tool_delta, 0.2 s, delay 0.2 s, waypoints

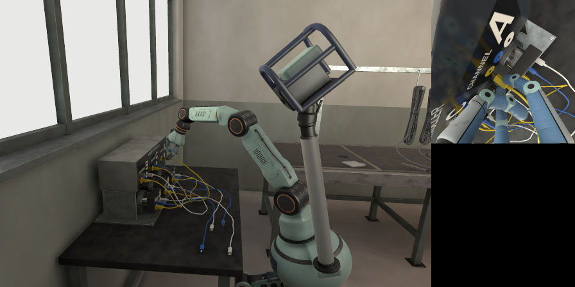R -243 421 1384, -41 91 2, 91 41 -2, 19, tips 0 28 102, 12 0 148, -11 2 148. Base. Camera 599, 1 24 97, 100 -3 0

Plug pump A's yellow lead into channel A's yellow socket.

R501489505499500500486t500500501i483500492m517497492 B500500500
